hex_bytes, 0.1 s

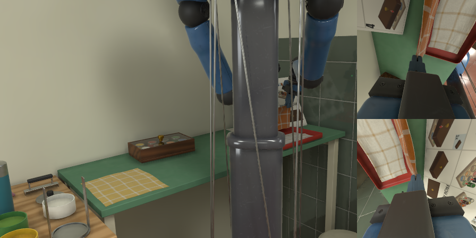R 546 378 1839, -17 96 24, -54 -29 79, 2. L 378 376 1724, -17 95 24, 53 30 -79, 2. Base. Camera 537, -1 22 97, 100 6 0

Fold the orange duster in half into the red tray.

7A8806807800800800FFF8507FA806800800800FED800800800
